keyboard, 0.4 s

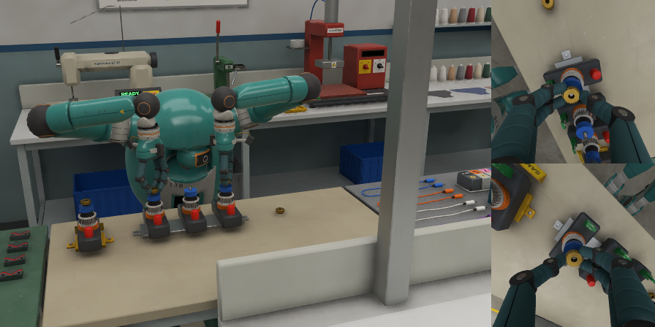R -268 550 1396, 0 100 0, 52 0 85, 18, tips 0 -18 145, 12 17 146, -12 17 146. L -65 549 1456, 0 100 0, -3 0 -100, 18, tips 0 17 145, 12 -17 147, -12 -18 146. Base. Camera 688, 0 33 95, 100 1 0

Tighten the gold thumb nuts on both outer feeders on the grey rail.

R> a1 w2 e48 x14 L> a2 w2 e47 x15 thumb 0 -1 -1 index 0 1 0 middle 0 2 0
